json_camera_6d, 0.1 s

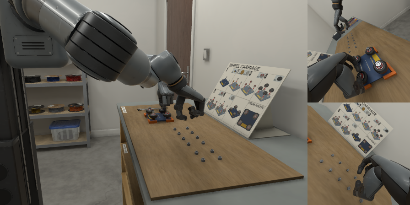R 124 61 799, 0 97 23, 93 -8 37, 8, tips 17 29 108, 25 64 109, 6 43 75, -13 40 66. L 50 31 1144, 0 97 24, -32 -23 92, 8, tips 18 -29 108, 25 -62 110, 6 -44 65, -13 -42 58. Base. Camera 1243, 0 -97 -23
{"right": {"position": [0.124, 0.061, 0.799], "rotation": [-0.377, -0.216, 0.901, 0.926, -0.083, 0.368], "gripper": 0.008, "thumb": [0.017, 0.029, 0.108], "index": [0.025, 0.064, 0.109], "middle": [0.006, 0.043, 0.075], "ring": [-0.013, 0.040, 0.066]}, "left": {"position": [0.050, 0.031, 1.144], "rotation": [-0.946, 0.075, -0.314, -0.323, -0.226, 0.919], "gripper": 0.008, "thumb": [0.018, -0.029, 0.108], "index": [0.025, -0.062, 0.110], "middle": [0.006, -0.044, 0.065], "ring": [-0.013, -0.042, 0.058]}, "base": [0.000, 0.000, 0.000]}

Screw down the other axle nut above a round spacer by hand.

{"right": {"position": [0.123, 0.060, 0.799], "rotation": [-0.377, -0.215, 0.901, 0.926, -0.085, 0.368], "gripper": 0.009, "thumb": [0.017, 0.028, 0.108], "index": [0.025, 0.064, 0.109], "middle": [0.006, 0.043, 0.075], "ring": [-0.013, 0.040, 0.067]}, "left": {"position": [0.048, 0.029, 1.146], "rotation": [-0.691, 0.172, -0.702, -0.723, -0.167, 0.671], "gripper": 0.008, "thumb": [0.017, -0.029, 0.108], "index": [0.025, -0.064, 0.109], "middle": [0.006, -0.044, 0.071], "ring": [-0.013, -0.040, 0.064]}, "base": [0.000, 0.000, 0.000]}
